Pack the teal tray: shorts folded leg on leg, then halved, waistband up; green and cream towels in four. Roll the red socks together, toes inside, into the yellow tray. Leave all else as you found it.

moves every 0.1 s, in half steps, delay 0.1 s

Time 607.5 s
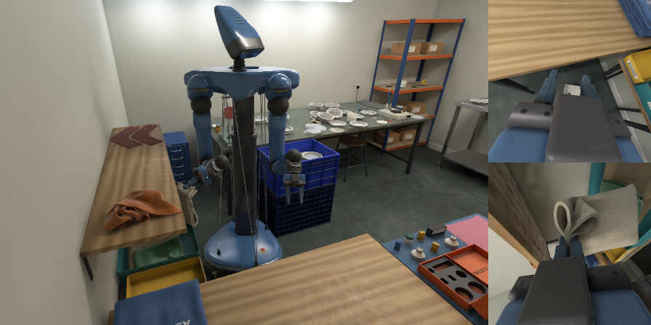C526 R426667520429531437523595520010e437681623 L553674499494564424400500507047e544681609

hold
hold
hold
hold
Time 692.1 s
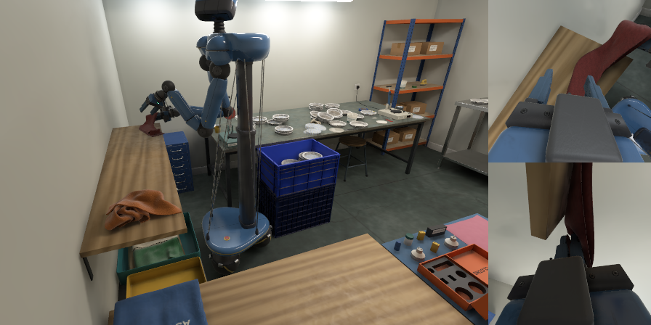C526 R334631698405519476493410457008e463630742 L346607653427566518558546567063e438631633

R501484494467504490500 L508488483487522513500
R502484496469506492500 L507490486486522511503
R501482494469506492500 L507490486486522511500
R501482494469504492500 L507490486486522511503
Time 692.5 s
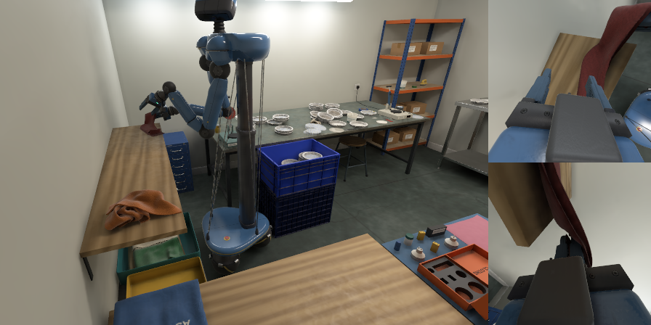C526 R334627696405520474484403480008e462631742 L348605649425561524564558551069e441631630

R503482493470504491500 L506492484487520513500
R502484492469506489500 L506492484487518513503
R501484490469506489500 L507492486487518513500
R501482490470506491500 L506494487488518515503
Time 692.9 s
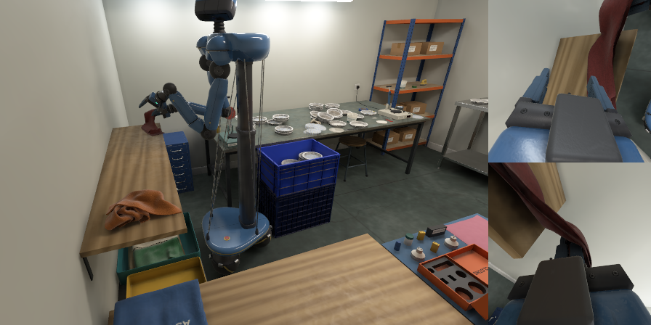C526 R334623695406522473476403504008e460631742 L349603646423557530564569534075e443632628

R501482490469508489500 L505494485486518516500
R500482488469506489500 L507492486485518514503
R499484487469506489500 L506492487487516513500
R499484487469506489500 L506494487488516515500
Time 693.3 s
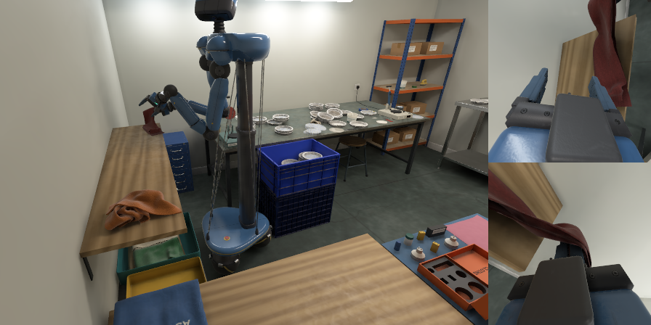C526 R334619692407523472469409528008e458632742 L351601643422552535559579517081e447633626

R499484487470506491500 L505496490487518513500
R500486486470506491500 L506496491487518513505
R500488486471506488500 L505496492486518516500
R499488487471506488500 L503498493487516513500
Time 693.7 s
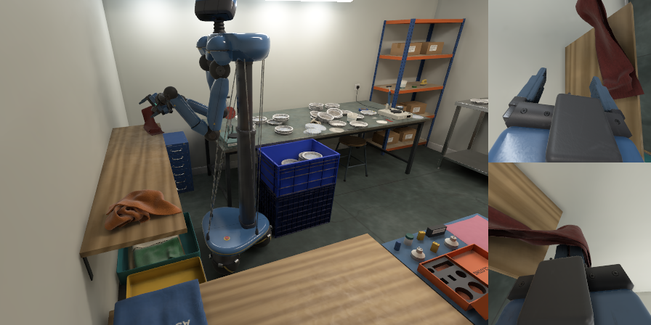C526 R334616689407525471464421549008e454633741 L352600641422547541552586501086e449633625

R499490487469506489500 L502498496490514511500
R499492487469508489500 L502498496492510510500
R500492488471508488500 L502498499493508507500
R500492488471506488500 L502498499495506503500
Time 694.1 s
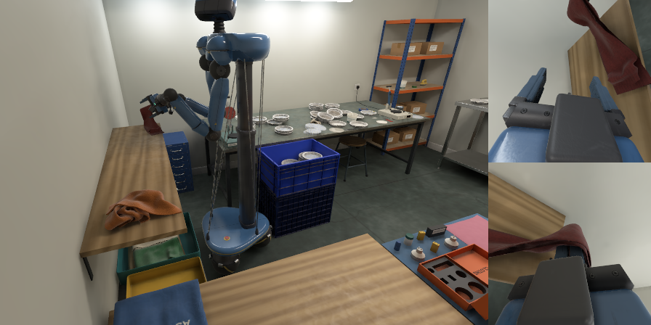C526 R334614686408527471460438568008e451633740 L352600640422544545544589490086e451634624

R500494488469506489500 L501500497497504502500
R499492487469508489500 L501500497496502505500
R499494487471508488500 L502500499496504505500
R498494489471508488500 L502500499498504504500
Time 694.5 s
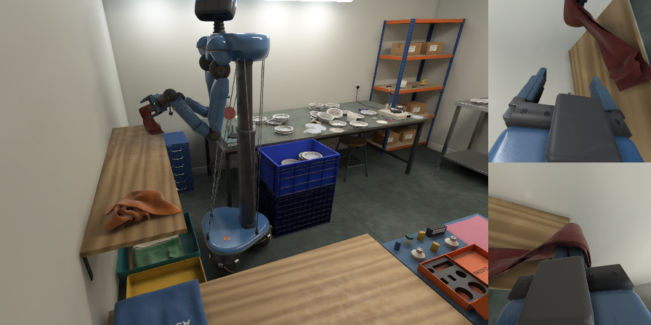C526 R334613683409528469460459582008e448634738 L352600639422543546541590485086e451634624

R498494489471506488500 L501500497498504504500
R499496487471506488500 L502500499496504505500
R499496487471508488500 L502500499495504503500
R500498488471508488500 L500500500495504503500
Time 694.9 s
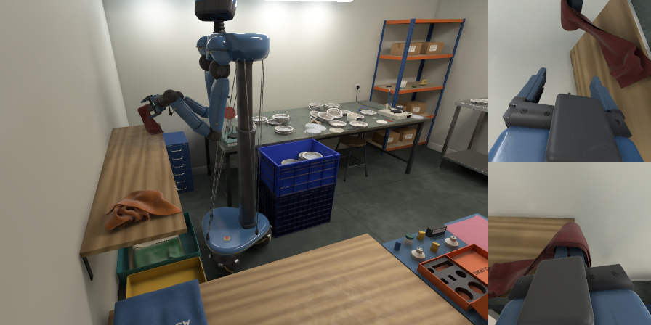C526 R333612681410530468462482591008e445634737 L353600639422542547538591482086e452634624

R499498491475506490500
R498498494484504494500 L500500500499502503500
R500500496492502495500
R499500498497500499500
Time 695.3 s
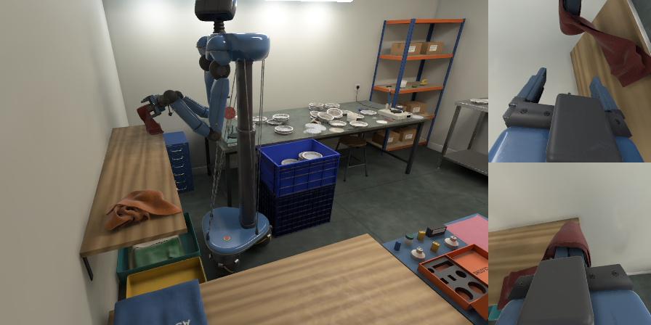C526 R333612679411531467465499594008e443635736 L353600639422541548535591479086e452634624

R500500500
hold
hold
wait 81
R500500500493502497500
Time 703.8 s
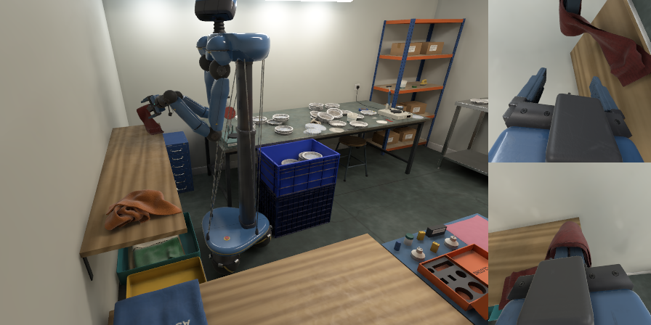C526 R333612679411531467465500594008e443635736 L353600639422541548535591479086e452634624

R501498497486502493500
R500498496478504488500
R498498497474506486500
R498498494471506485500
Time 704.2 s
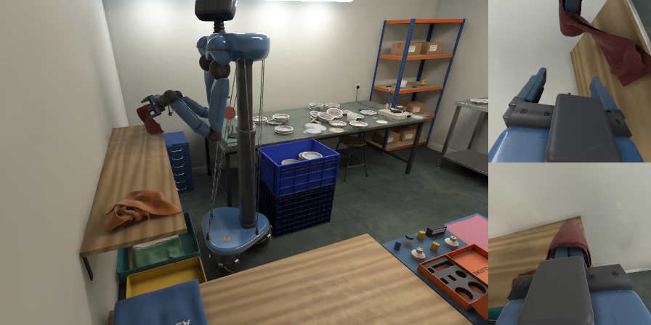C526 R333612678412532465467511594008e442635735 L353600639422541548535591479086e452634624

R498498494471504485500
R498498494471504485500
R498498494471506485500
R498500494471506485500
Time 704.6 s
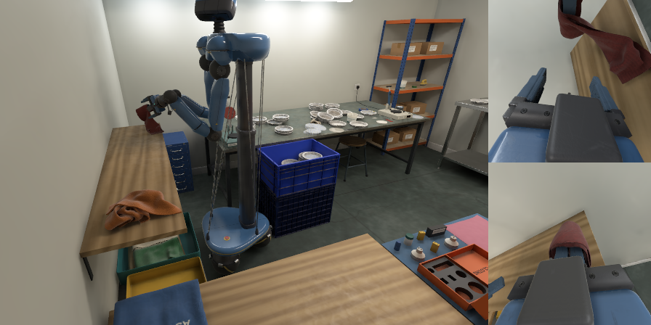C526 R332611677414534461473534590008e440635734 L353600639422541548535591479086e452634624

R498500494473506484500
R498498494473506484500
R498498494472506487500
R500500496471506485500
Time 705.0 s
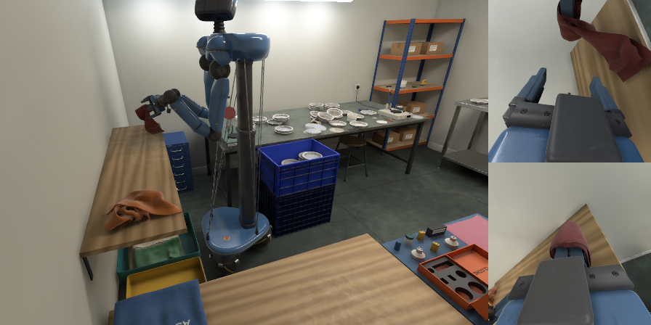C526 R332611675417536458483555582008e438635733 L353600639422541548535591479086e452634624

R500500496471504485500
R498500494473504484500
R498500494473506484500
R498500494473506484500
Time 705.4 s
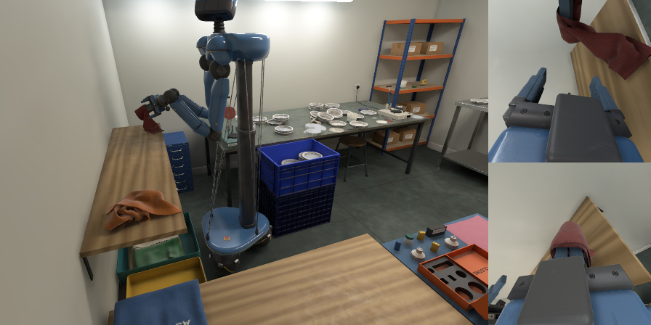C526 R332611674419537453493573568008e438635732 L353600639422541548535591479086e452634624

R498500494473506484500
R497500495473506484500
R498498494470506483500
R500498496470506483500
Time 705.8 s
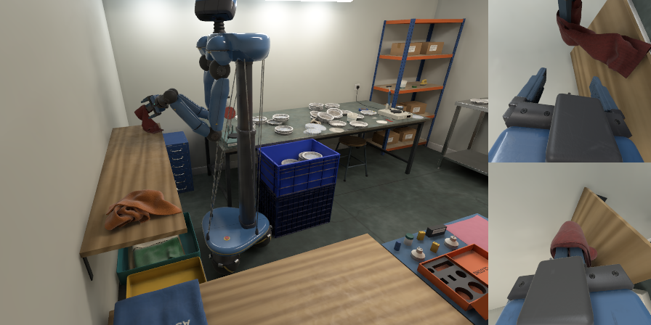C526 R331612673422537450506585552008e436635731 L353600639422541548535591479086e452634624

R498498497473506484500
R497500495473504484500
R498500494473504484500
R500500496473506484500
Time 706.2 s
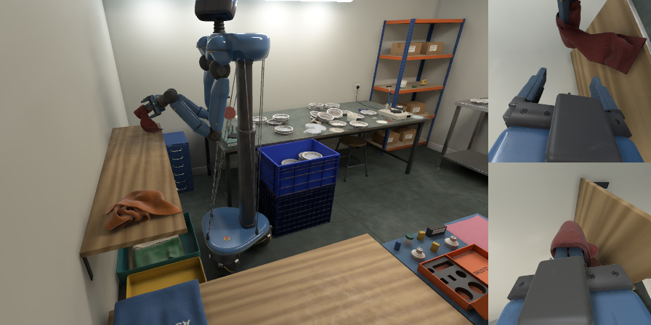C526 R331611672424535445520593532008e436635731 L353600639422541548535591479086e452634624

R500500496474506481500
R500500496474504481500
R500498496474504481500
R500500496474504481500
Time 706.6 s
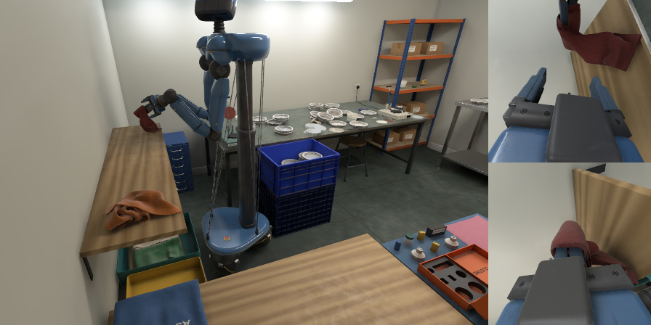C526 R330612671427534441534593512008e435635731 L353600639422541548535591479086e452634624

R497502495474504481500
R497502495474504481500
R500500496474504481500
R500500496474504481500
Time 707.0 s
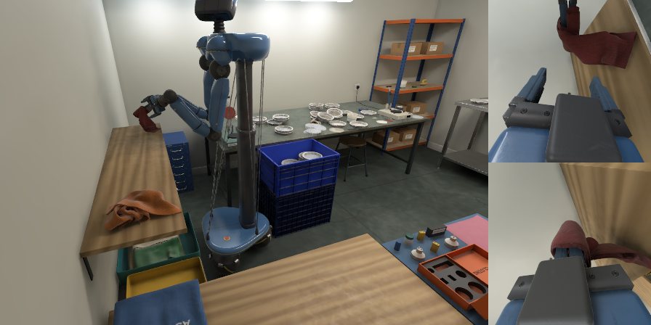C526 R330612669430533436547588493008e434635731 L353600639422541548535591479086e452634624

R500500496474504481500
R500500496474504481500
R500502496476504482500
R499502498481504486500
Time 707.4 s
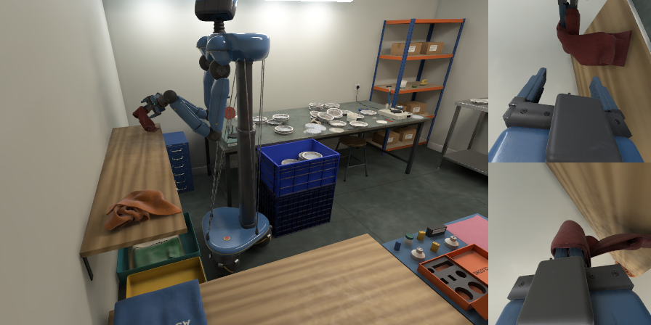C526 R330612668433530432559576475008e435635731 L353600639422541548535591479086e452634624

R499500498486502490500
R500500500491502494500
R500500500
hold
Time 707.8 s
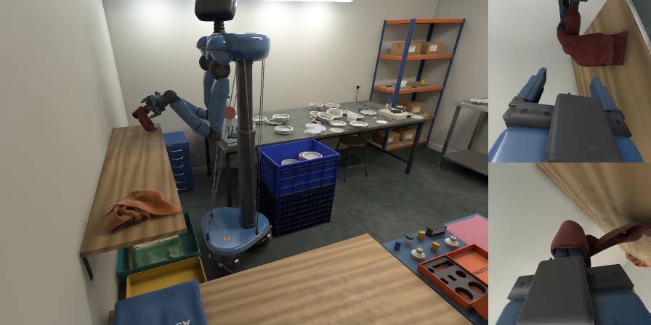C526 R329612668434528430565568465008e435635731 L353600639422541548535591479086e452634624

hold
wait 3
R500496500505498504500
R498492501510496512500
R496490500516496518500
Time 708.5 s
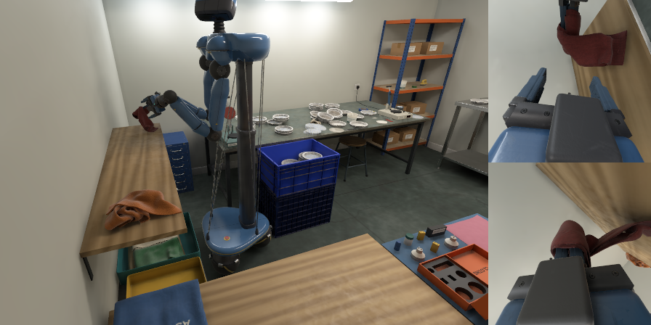C526 R329612668434528430564569467008e434635731 L353600639422541548535591479086e452634624

R496488500520494523500
R496486500523494525500
R496486500523494525500
R496486500523494525500
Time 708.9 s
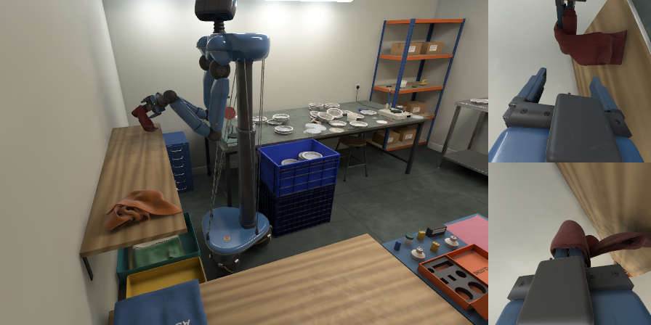C526 R328610668432527432552583480008e433635730 L353600639422541548535591479086e452634624

R496486500522494526500
R497484499522492526500
R497484499523494525500
R496486500523494525500
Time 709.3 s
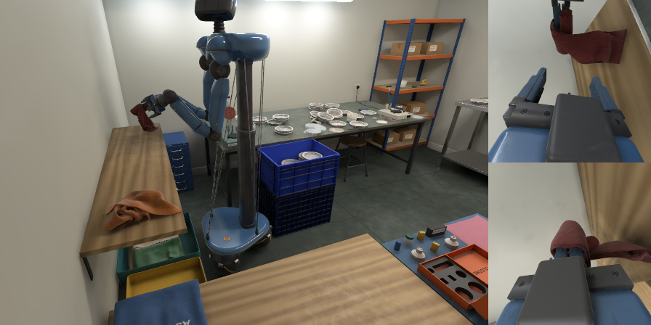C526 R327607668430524433535594498008e432635730 L353600639422541548535591479086e452634624

R494486499524494527500
R493486500524494527500
R496484500523494525500
R496486500523494525500
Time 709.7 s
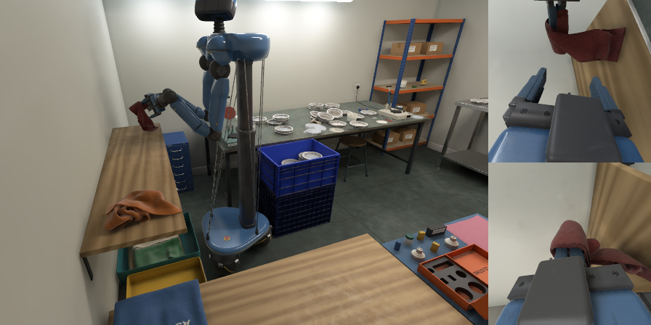C526 R326604668428522434515597517008e431635729 L353600639422541548535591479086e452634624

R496486500523494525500
R496486500525496524500
R496486500525496524500
R494484502525496524500
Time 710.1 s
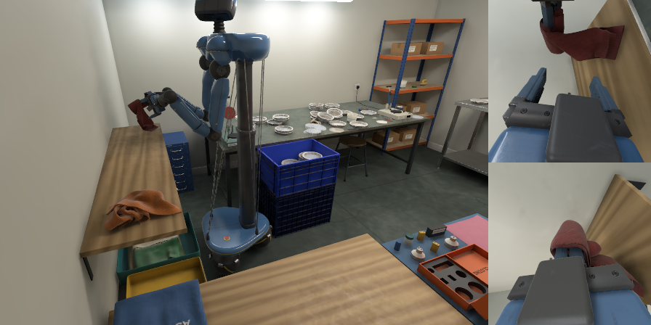C526 R325601668427520435495594535008e429635729 L353600639422541548535591479086e452634624

R494484502525496524500
R496484500525498524500
R496484500525498524500
R494484499525496524500
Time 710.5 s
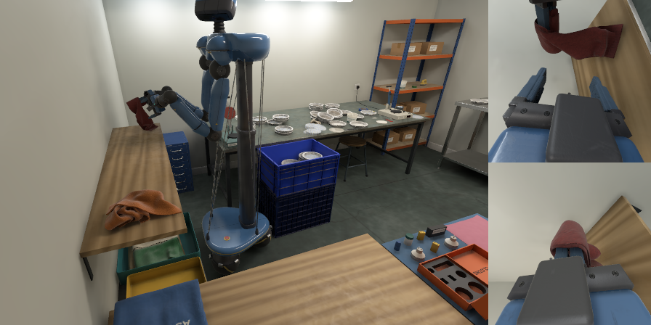C526 R324597668425519437477583552008e427635728 L353600639422541548535591479086e452634624

R493486500527496523500
R493486500527496523500
R496484500525496524500
R496484500525496524500
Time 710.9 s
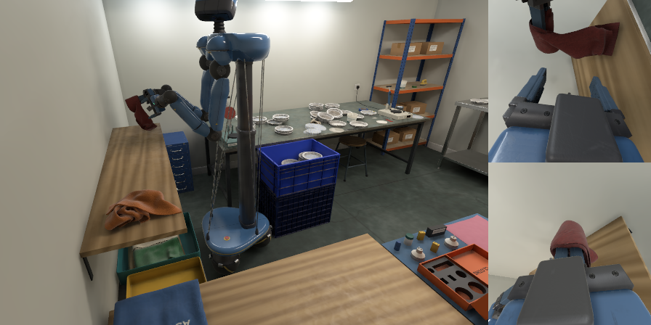C526 R322594668424517438461565565008e425634727 L353600639422541548535591479086e452634624

R496484500525498524500
R496486500525498524500
R494486499525496524500
R494486499525496524500
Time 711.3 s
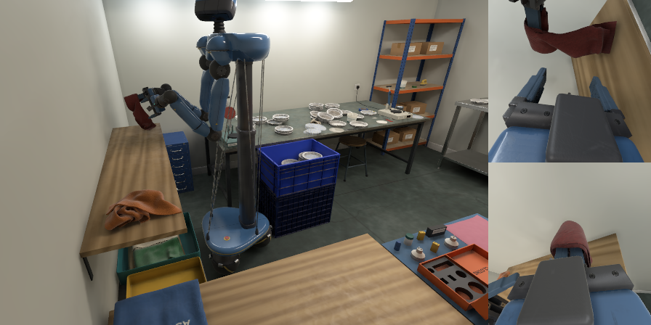C526 R321591668422514439449543575008e424634726 L353600639422541548535591479086e452634624

R496486500527498523500
R496486500527498523500
R496486500526498522500
R496486500527500520500
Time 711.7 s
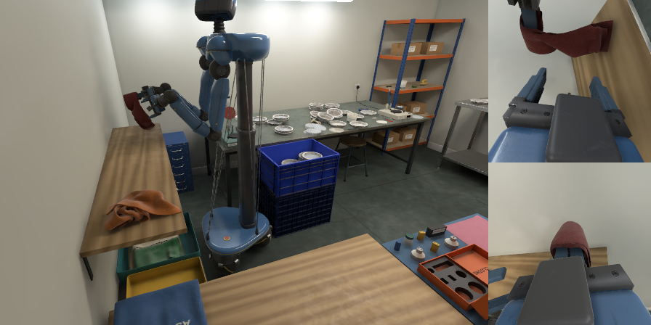C526 R320588668421512440442517580008e422634726 L353600639422541548535591479086e452634624

R496486500528500522500
R496486500527498523500
R496486500527498523500
R496486500528500522500
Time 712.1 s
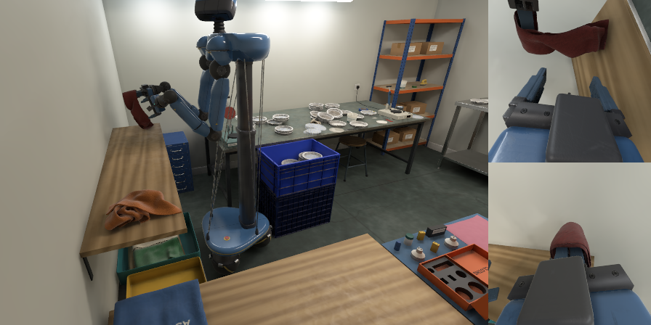C526 R319585668420510442441490580008e420633725 L353600639422541548535591479086e452634624

R496486500527500520500
R496486500526500522500
R497486499527498523500
R497486499528498522500
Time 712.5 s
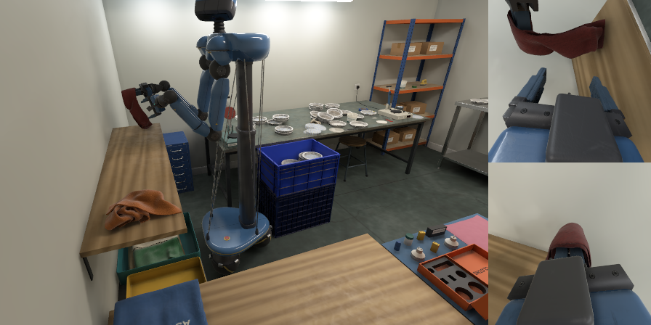C526 R318582668418508443444464575008e418633724 L353600639422541548535591479086e452634624

R497486502528500522500
R497488502527500523500
R497488499526500522500
R497488499527500520500
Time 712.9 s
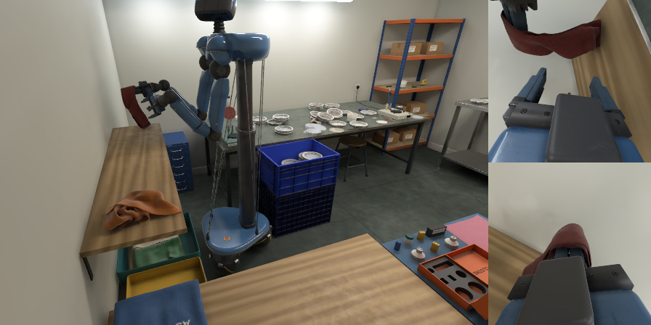C526 R317579668417506444452440564008e417633723 L353600639422541548535591479086e452634624

R497488499528498522500
R497486499528500522500
R496486500527502520500
R496488500527502520500
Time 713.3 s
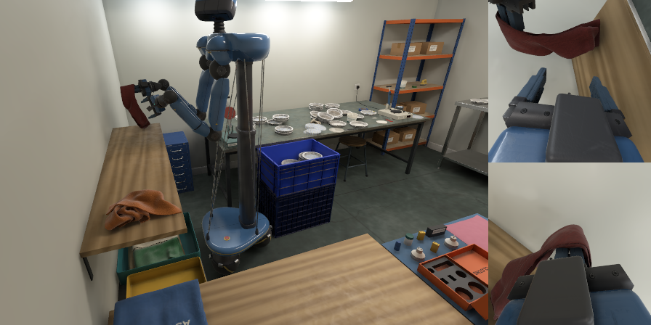C526 R316576668417504445464421549008e416632722 L353600639422541548535591479086e452634624

R498490501528502522500
R498490501528502522500
R498488501529502519500
R497488499529502519500
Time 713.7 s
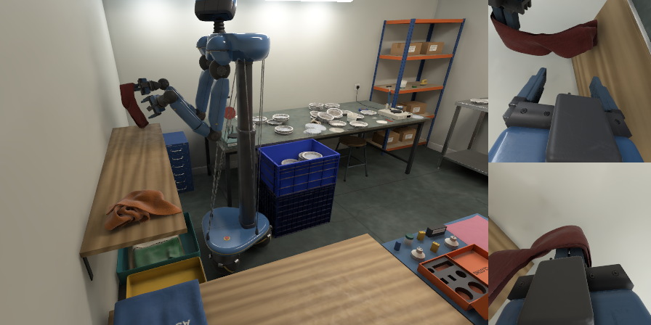C526 R315574668415501447479407531008e415632722 L353600639422541548535591479086e452634624

R497490499527502520500
R497490499527502520500
R497488499528502522500
R498488501528502522500
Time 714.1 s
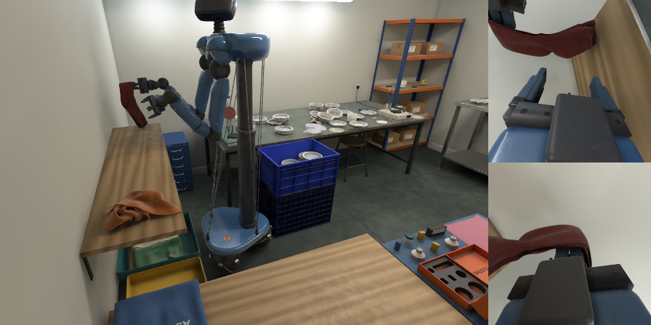C526 R315572668414500448494401510008e413632721 L353600639422541548535591479086e452634624

R498490501527502520500
R500492500522502516500
R499494498516500511500
R500496500
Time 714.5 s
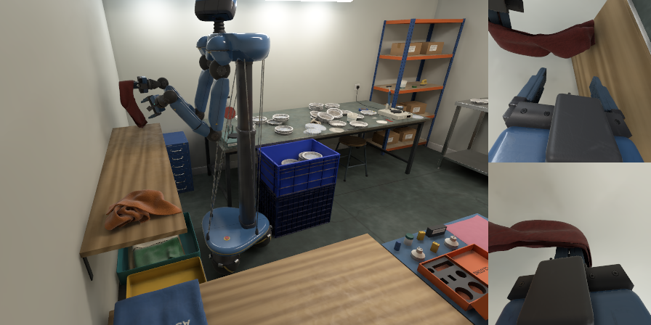C526 R314570668414497449510401490008e413631721 L353600639422541548535591479086e452634624

R500498500503500501500
hold
hold
hold
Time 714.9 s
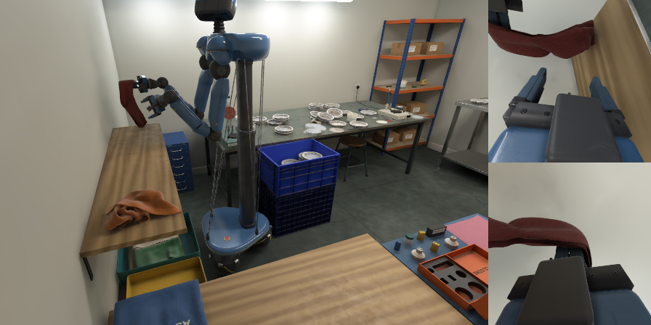C526 R314569668414497449512402486008e412631720 L353600639422541548535591479086e452634624

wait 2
R501500502494498502500
R503500501487496501500
R503500498478496500500
R503498498472494501500
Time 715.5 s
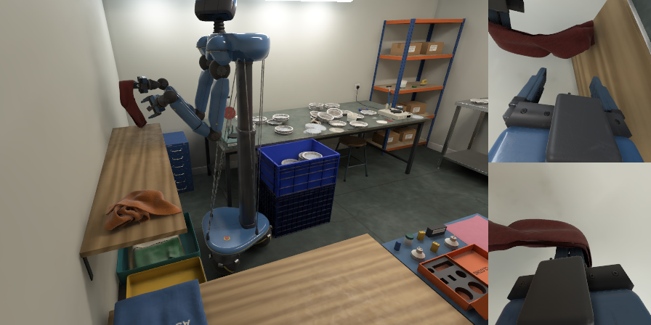C526 R314569668415493448512401494008e414632721 L353600639422541548535591479086e452634624

R503500498471492502500
R503500498469492501500
R504500500469494501500
R503500501469494501500
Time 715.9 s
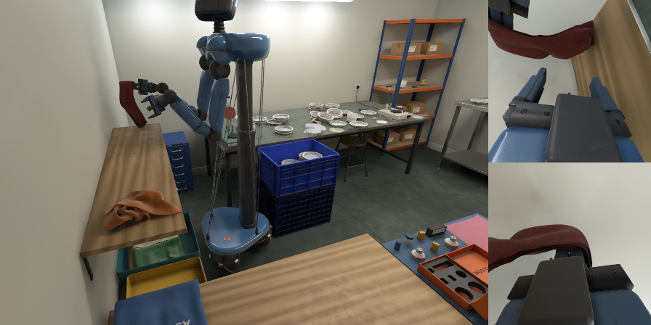C526 R315569668418481446512402517008e418633723 L353600639422541548535591479086e452634624

R502502499472492497500
R503504498475490490500
R503504498476488485500
R502504496476488485500
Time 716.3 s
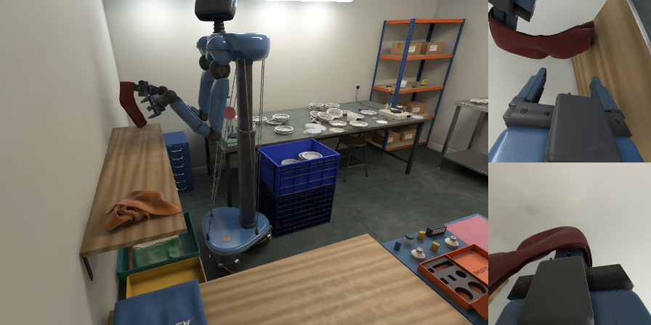C526 R316570667420474446505407538008e421634725 L353600639422541548535591479086e452634624

R501504497476488485500
R502506499476488485500
R503506498476488485500
R503504498476488485500
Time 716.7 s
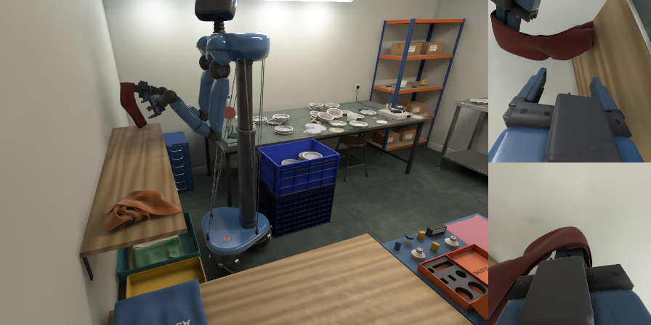C526 R316571667422473443490416554008e421634725 L353600639422541548535591479086e452634624

R503504498476488485500
R502506499476488485500
R502506499476488485500
R502506499476488485500
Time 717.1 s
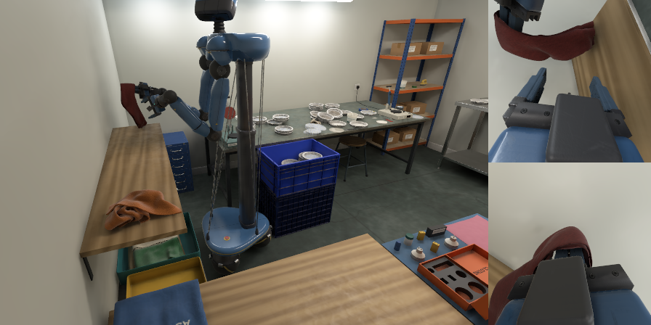C526 R316573666424472441475430566008e422634726 L353600639422541548535591479086e452634624

R502506499476488485500
R503504498476488485500
R503504498476488485500
R501506497476488485500
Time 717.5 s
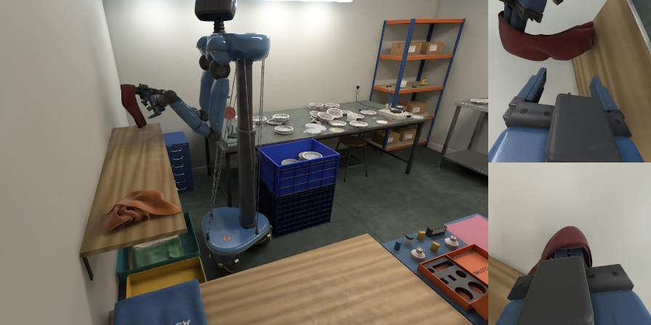C526 R317574666426470440460447575008e423634726 L353600639422541548535591479086e452634624

R501506497476488485500
R502506499476488485500
R502506499478488484500
R503506498479488482500
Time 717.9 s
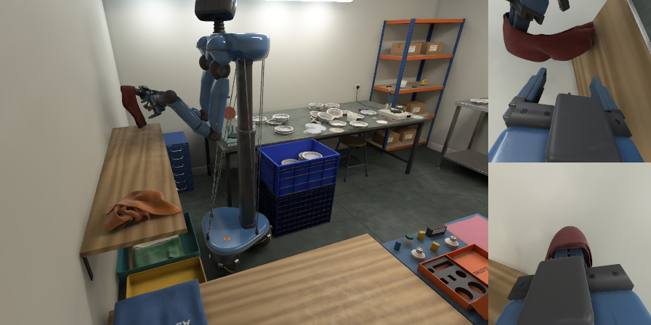C526 R317575666428468439448467579008e424634727 L353600639422541548535591479086e452634624

R503506498478488481500
R503506498478488481500
R502506499480488480500
R502508499480488480500
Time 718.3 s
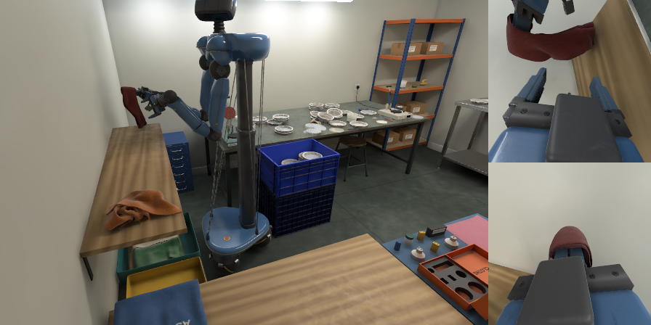C526 R317577665429468437437488577008e425634727 L353600639422541548535591479086e452634624

R502508499478488481500
R502508499479488482500
R503506498481488481500
R504506500480488480500
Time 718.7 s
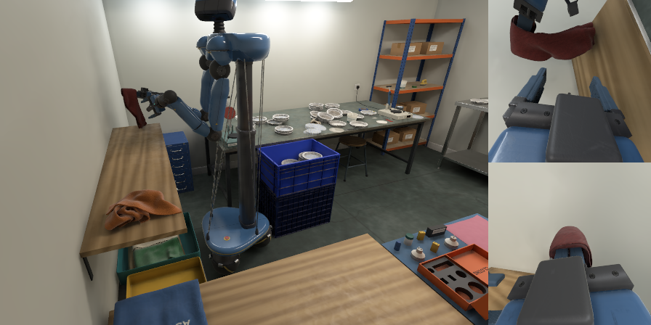C526 R318579665430469435430509571008e425634727 L353600639422541548535591479086e452634624

R504506500478488481500
R502506499478488481500
R502506499480488480500
R503506498480488480500
